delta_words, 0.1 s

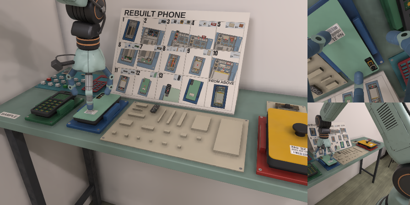R -194 340 671, -11 99 4, -16 -6 98, 92, tips 0 -54 146, 47 27 146, -46 27 146. Camera 397, -1 48 88, 100 2 0

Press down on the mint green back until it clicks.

R left 6 up 1 away 3 tipaway 1 tipleft 1 open 1t500499500i500500500m500500500
